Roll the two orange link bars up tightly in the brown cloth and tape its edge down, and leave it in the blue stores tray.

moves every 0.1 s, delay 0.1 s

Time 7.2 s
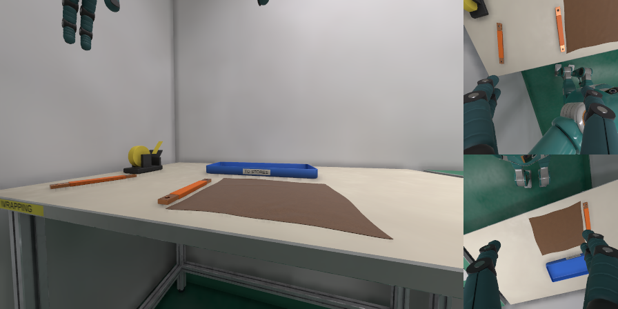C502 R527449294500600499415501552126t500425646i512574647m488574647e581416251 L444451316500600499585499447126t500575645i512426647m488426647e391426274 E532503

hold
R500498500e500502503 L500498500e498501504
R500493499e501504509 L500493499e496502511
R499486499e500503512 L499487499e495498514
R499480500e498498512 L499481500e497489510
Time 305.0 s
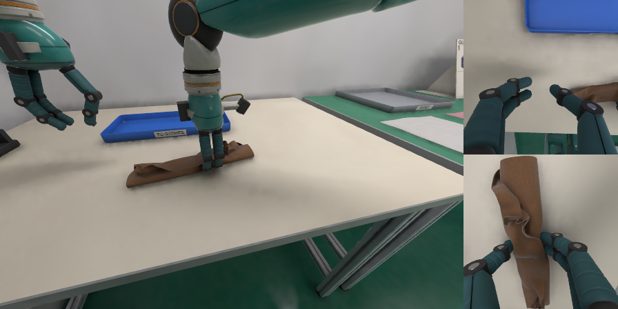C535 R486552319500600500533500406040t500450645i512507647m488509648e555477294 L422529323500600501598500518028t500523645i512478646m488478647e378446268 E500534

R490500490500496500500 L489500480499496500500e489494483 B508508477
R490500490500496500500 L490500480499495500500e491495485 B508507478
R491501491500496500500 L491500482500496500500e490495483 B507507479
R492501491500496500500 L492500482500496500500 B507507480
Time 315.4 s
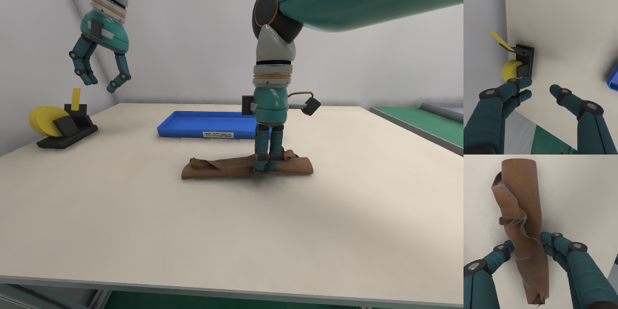C535 R517551312500599483500483401040t500450645i512507647m488509648e566478268 L413520359453587486587548507028t500523645i512478646m488478647e402446308 E526534

R502497505495503500500 L474499521498497511500
R503498505495503500500 L474499521498497511500
R503497505495503500500 L475499521499497511500
R503498505495503500500 L474499521499497510500
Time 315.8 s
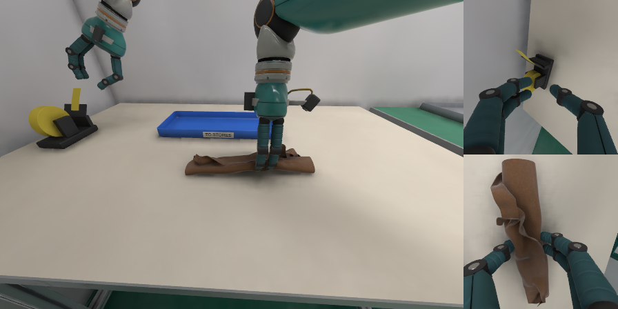C535 R518550314499597475496475403040t500450645i512507647m488509648e560478269 L402519368440578481578562509028t500523645i512478646m488478647e410451313 E526534

R503498505495503500500 L474500521499497510500
R502498505495502500500 L476500520499497510500
R502498505495502500500 L478500518499497509500
L484500513499498507500
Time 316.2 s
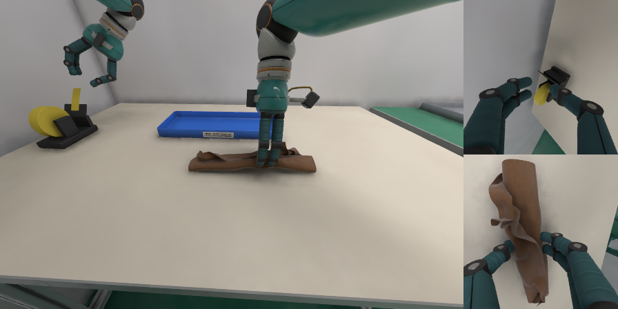C535 R519550316498595468493468405040t500450645i512507647m488509648e555479269 L392519375432570477570571511028t500523645i512478646m488478647e418457317 E526534

R501499501499501500500
hold
hold
hold
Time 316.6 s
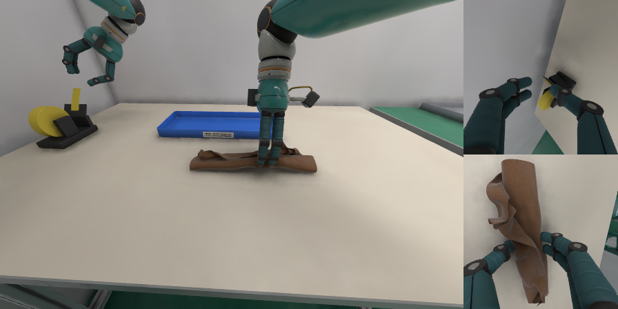C535 R519549316497594466492466406040t500450645i512507647m488509648e551479269 L389519378429567476566574511028t500523645i512478646m488478647e425464319 E526534

hold
hold
L500500500
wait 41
L497507498500503500500
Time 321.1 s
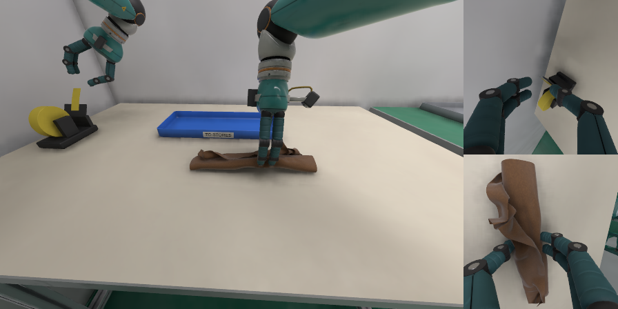C535 R519549316498594466492466406040t500450645i512507647m488509648e551479269 L389519378429567476566574511028t500523645i512478646m488478647e425464319 E526534

L494514496500505500500
L491514495500504500500
L492512496500503500500
L492509497
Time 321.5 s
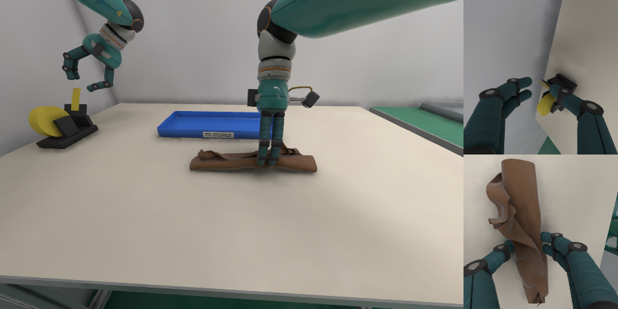C535 R519549316498594466492466406040t500450645i512507647m488509648e551479269 L386524376428566480566574508028t500523645i512478646m488478647e419462317 E526534

L492507498
L492507498
L493507498
L496505499
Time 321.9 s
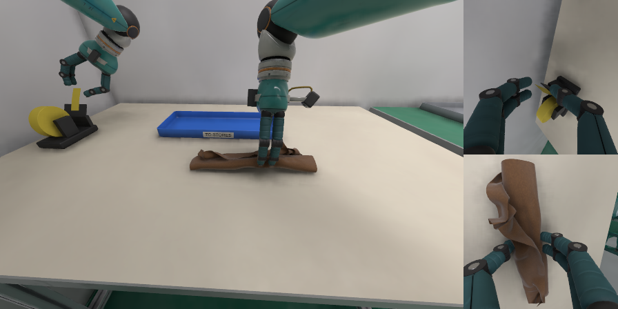C535 R519549316498594466492466406040t500450645i512507647m488509648e551479269 L383527375428566480567574507028t500523645i512478646m488478647e417463317 E526534

hold
L500500500
hold
hold
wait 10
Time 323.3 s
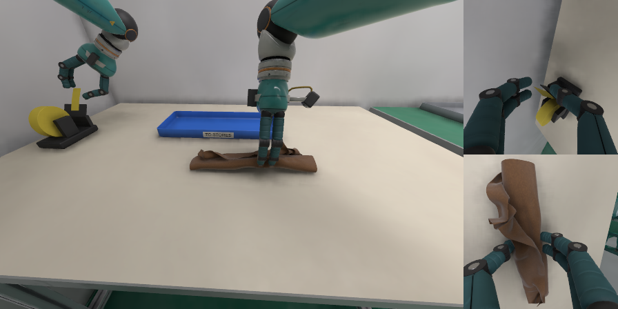C535 R519549316498594466492466406040t500450645i512507647m488509648e551479269 L382528375428567480567574507028t500523645i512478646m488478647e417464317 E526534

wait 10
Lt500495500i500505500m500505500
hold
Lt500495500m500505500
Lt500495500i500505500m500505500
Lt500495500i500505500m500505500
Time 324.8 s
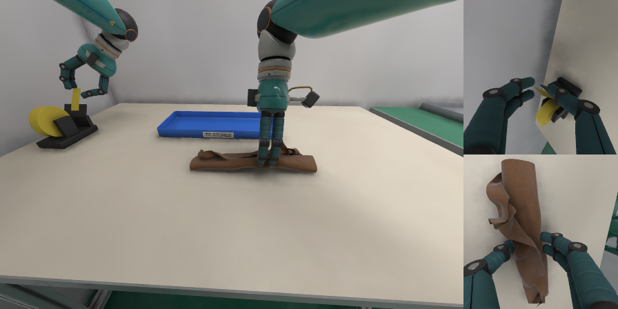C535 R519549316498594466492466406040t500450645i512507647m488509648e551479269 L382528375428567480567574507018t500518645i512483646m488483647e417464317 E526534

Lt500495500i500505500m500505500
Lt500495500i500505500m500505500
Lt500495500i500505500m500505500
Lt500495500i500505500m500505500
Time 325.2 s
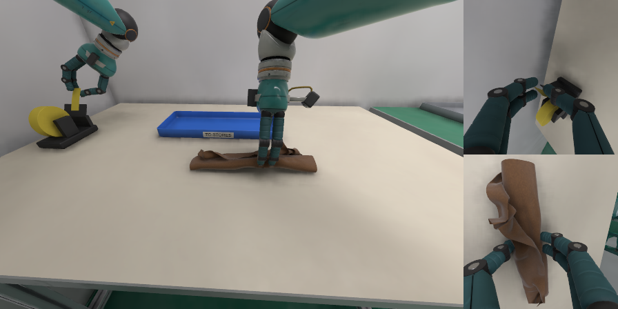C535 R519549316498594466492466406040t500450645i512507647m488509648e551479269 L382528375428567480567574507006t500512645i512488647m488488647e417464317 E526534

Lt500495500i500505500m500505500
Lt500495500i500505500m500505500
Lt500495500i500505500m500505500
Lt500495500i500505500m500506500
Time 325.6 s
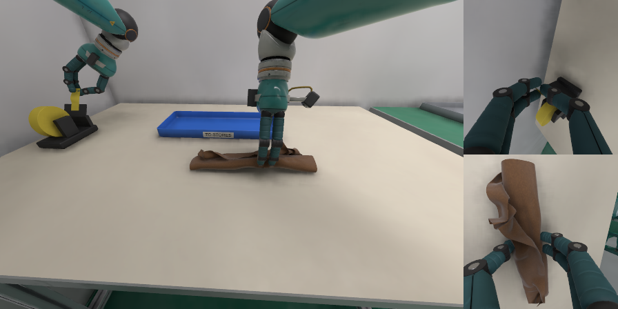C535 R519549316498594466492466406040t500450645i512507647m488509648e551479269 L382528375428567480567574507000t500507646i512494647m488494647e417464317 E526534

Lt500495500i500505500m500506500
Lt500495497i500504498m500504498
Lt500490495i500507497m500508496
Lt500489495i500507497m500508496
hold
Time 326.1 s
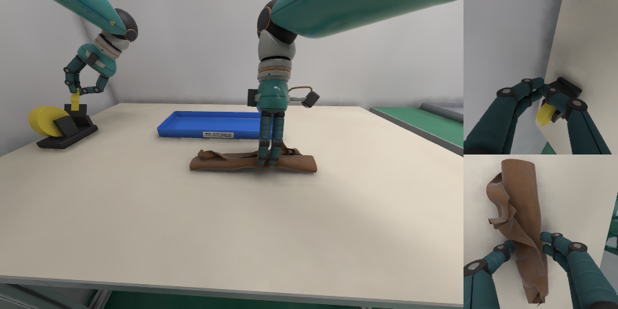C535 R519549316498594466492466406040t500450645i512507647m488509648e551479269 L382528375428567480567574507000t500505646i512498647m488496648e417464317 E526534

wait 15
L500498496506497502500
L499496493513493504500
L498494492515491504500
L499495492515492504500e487484494
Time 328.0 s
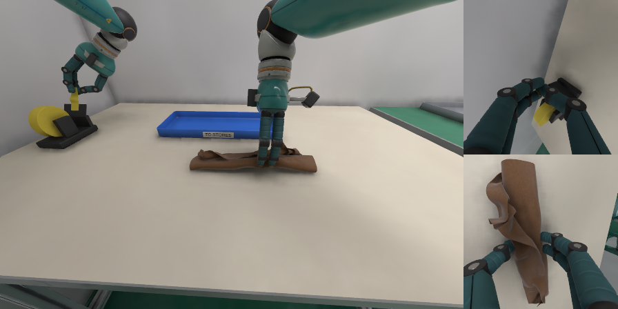C535 R519549316498594466492466406040t500450645i512507647m488509648e551479269 L382527374427566483564575517000t500505646i512498647m488496648e413460315 E526534

L499496493516495502500
L499497493517497501500
L498497492517499499500
L498499492517500499500
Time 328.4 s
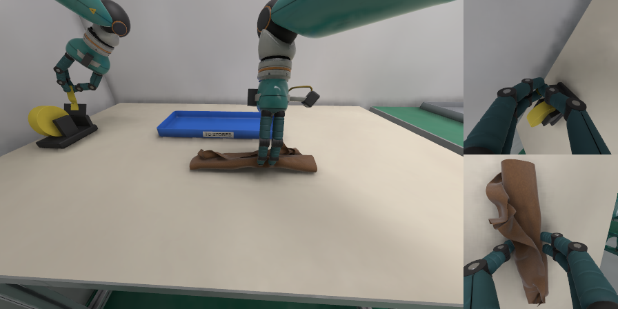C535 R519549316498594466492466406040t500450645i512507647m488509648e551479269 L382526370426566492559571540000t500504646i512497647m488496648e405453311 E526534

L499499492518500499500
L500499492517500499500
L499498493513500499500
L499499493510500499500
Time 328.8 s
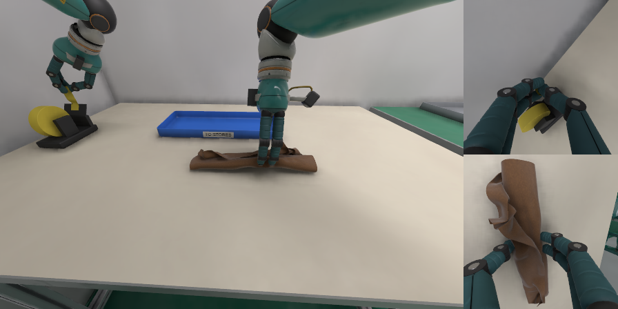C535 R519549316498594466492466406040t500450645i512507647m488509648e551479269 L381525367427567509560557556000t500504646i512497647m488496648e395448304 E526534

L500499494507500499500
L500499494506500499500
L499499493505500499500
L499499493505500500500
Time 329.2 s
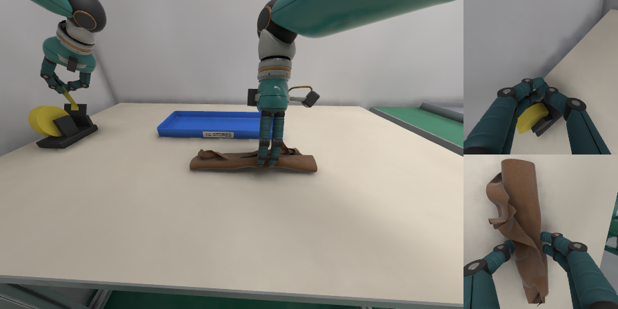C535 R519549316498594466492466406040t500450645i512507647m488509648e551479269 L381525364428567518560549563000t500504646i512497647m488496648e390447299 E526534

L499499494504500500500
L500500494503500500500
L499500494503500500500
L499499494
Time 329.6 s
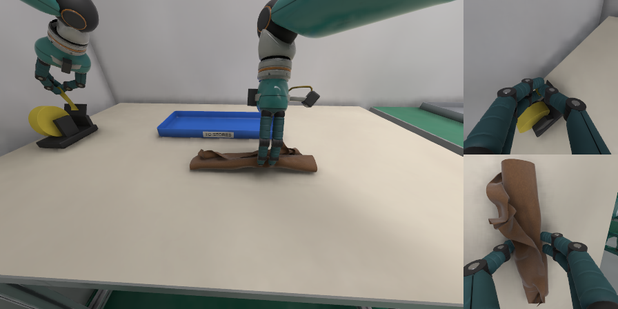C535 R519549316498594466492466406040t500450645i512507647m488509648e551479269 L381524362428566521561545565000t500504646i512497647m488496648e388446297 E526534

L500498495502500500500
L500497497
L500497498
L500496498
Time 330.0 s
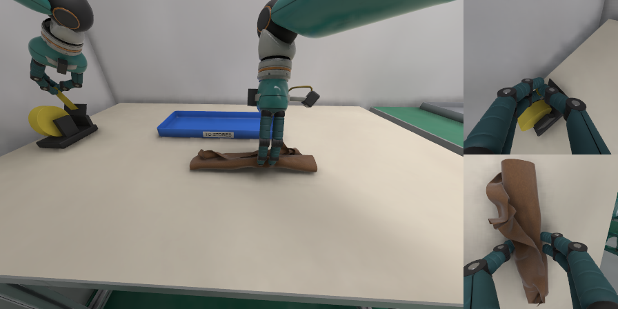C535 R519549316498594466492466406040t500450645i512507647m488509648e551479269 L381524360428565523560543567000t500504646i512497647m488496648e386446295 E526534

L500495498
L500494498
L500493498
L499493498
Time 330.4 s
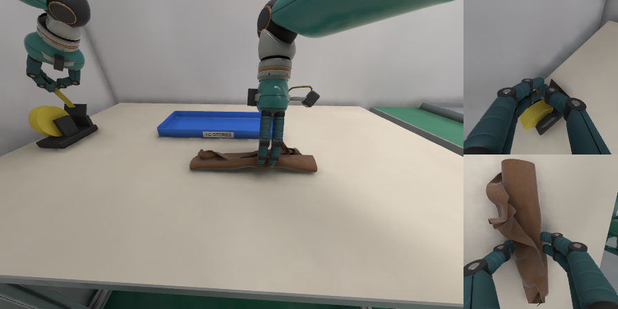C535 R519549316498594466492466406040t500450645i512507647m488509648e551479269 L381521359428565523560543567000t500504646i512497647m488496648e385445294 E526534

L499495499
hold
hold
hold
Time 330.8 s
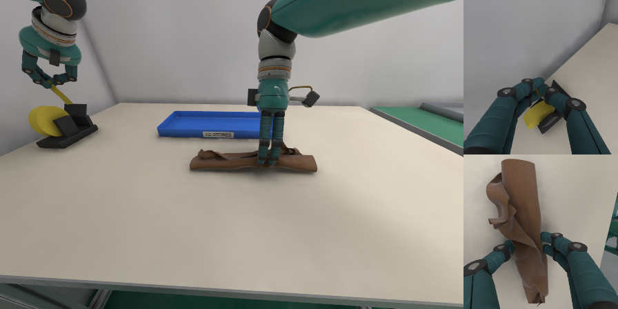C535 R519549316498594466492466406040t500450645i512507647m488509648e551479269 L381520359428565523560543567000t500504646i512497647m488496648e384445293 E526534

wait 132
L503490500
L507480500
L511480504500504500500
L513486508499509500500
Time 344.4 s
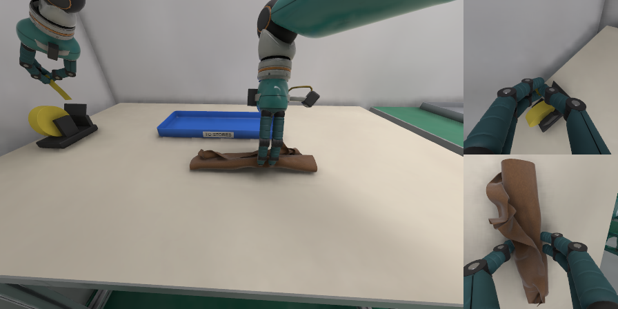C535 R519549316498594466492466406040t500450645i512507647m488509648e551479269 L382516359428565523561543567000t500504646i512497647m488496648e384444293 E526534

L516494513498513501500
L518498517498516502500
L520501519497518502500
L520501520497518501500e505497504
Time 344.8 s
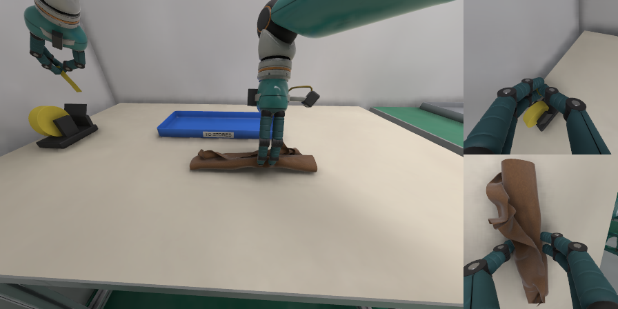C535 R519549316498594466492466406040t500450645i512507647m488509648e551479269 L389512365432565535571545554000t500504646i512497647m488496648e384443293 E526534

L520501519498518501500
L520500519498518501500
L520503519497518501500
L520501520498518501500
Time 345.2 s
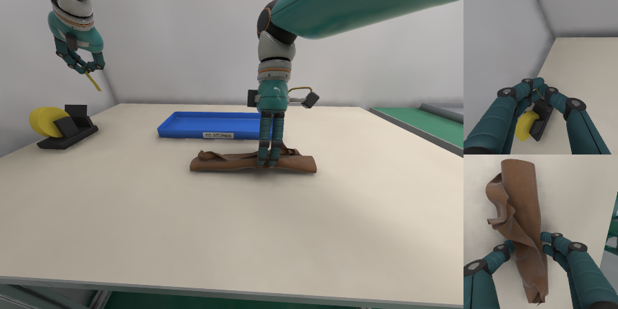C535 R518551319497594466491466406040t500450645i512507647m488509648e548481271 L397515378443565550582548531000t500504646i512497647m488495648e385444299 E526534

L520500517498518501500
L521500515498518502500
L522501513498518502500
L524503510498518502500
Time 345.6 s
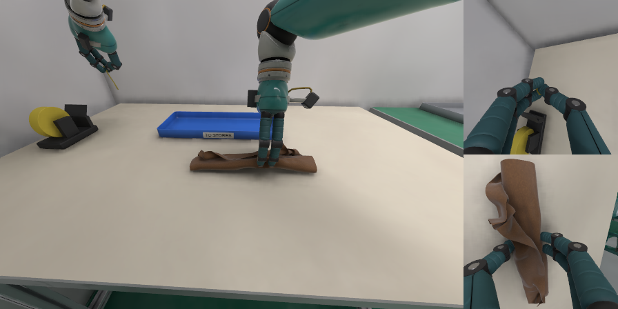C535 R519550316498594466492466406040t500450645i512507647m488509648e551479269 L407514381456566560586551507000t500504646i512497647m488495648e387444296 E526534

L525503507499518502500
L525503505499518502500
L525502503499518503500
L526502502499518503500
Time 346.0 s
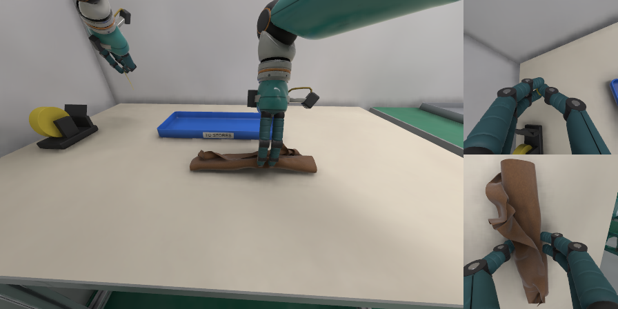C535 R519550316498594466492466406040t500450645i512507647m488509648e551479269 L418515385471566569583553484000t500504646i512497647m488495648e388444296 E526534

L527503502499518502500e502498500
L527503502499518502500e503498501
L527502502499518503500e503499501
L526503501499518503500e503499502
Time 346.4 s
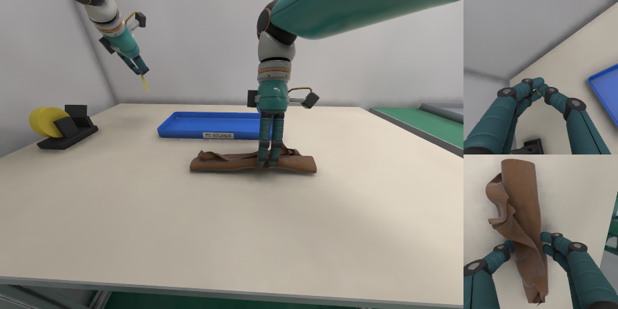C535 R518551319497594466491466406040t500450645i512507647m488509648e548481271 L429517390489567574573556461000t500504646i512497647m488495648e387445301 E526534

L526502500499518502500
L525502498499518502500
L525505494499518503500
L525504491500518503500
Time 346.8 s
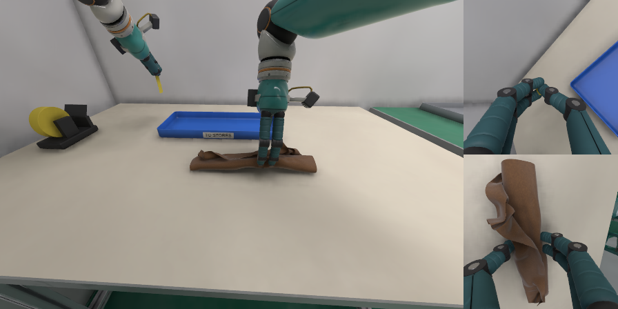C535 R519550316498594466492466406040t500450645i512507647m488509648e551479269 L441517386505567574559558443000t500504646i512497647m488495648e390443298 E526534

L525503487501518502500
L524503484501518502500
L524504482501518502500
L524504482501518503500
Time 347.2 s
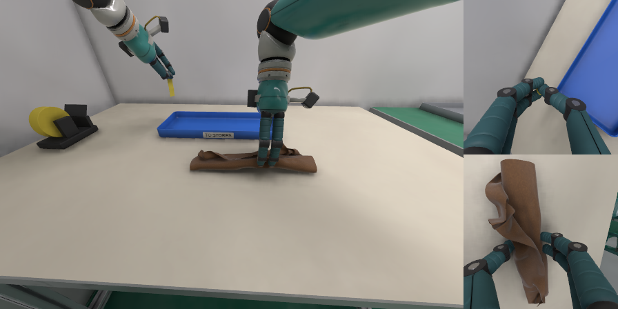C535 R519550316498594466492466406040t500450645i512507647m488509648e551479269 L452518381522567571539560431000t500504646i512497647m488495648e389444298 E526534

L524503482501518503500
L525503482501518502500
L524504481501518502500e503496503
Re500500501 L524504481501518503500
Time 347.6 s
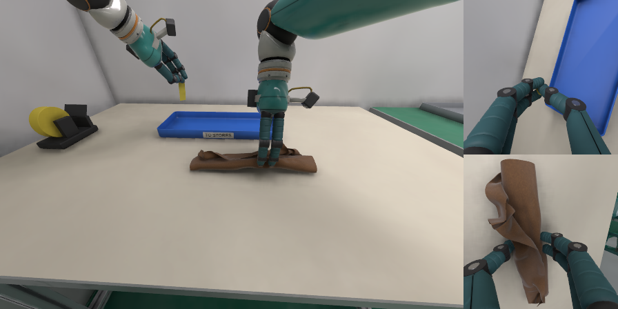C535 R519550316498594466492466406040t500450645i512507647m488509648e551479269 L463520373538567564518563424000t500504646i512497647m488495648e389444297 E526534

L523503480501519503500
L521506478500519503500
L520502476501518501500
L518505472502518501500
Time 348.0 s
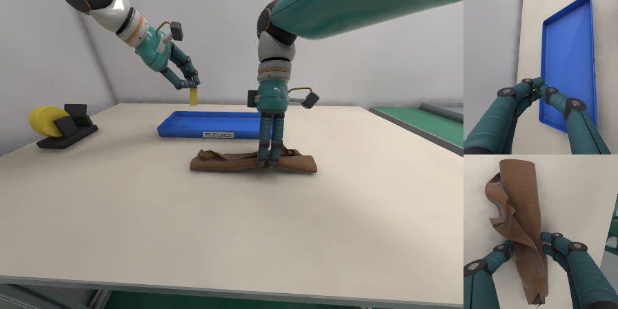C535 R519549316498594466492466406040t500450645i512507647m488509648e551479269 L475521363553568551491564424000t500504646i512497647m488495648e391442298 E526534

L516506469502518501500
L515506468502518501500
L514506467502518501500e499501499
L514506467502518501500
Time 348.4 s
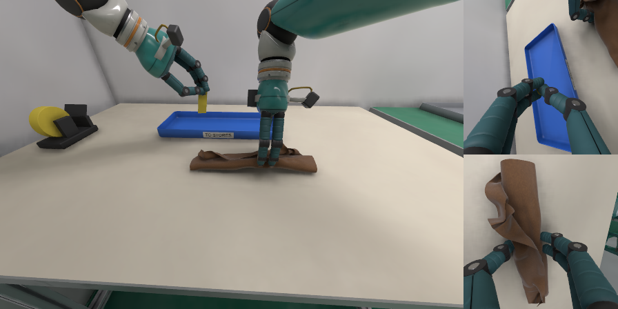C535 R519550316498594466492466406040t500450645i512507647m488509648e551479269 L481523351563567540474567430000t500504646i512497647m488495648e391441298 E526534

L513506467502518501500
L515504466503519501500
L514506466502518501500
L514506467502518501500
